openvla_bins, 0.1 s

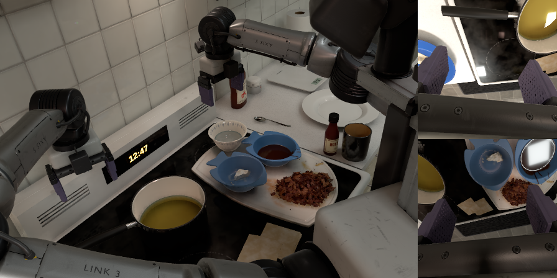R 35 -121 967, 9 81 58, 75 -44 50, 94. L -249 87 765, 10 81 58, 86 -37 36, 94. Base. Camera 1677, -10 -81 -58

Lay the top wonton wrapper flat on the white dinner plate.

128 128 128 128 128 128 255 128 128 128 128 128 128 255 137 112 139
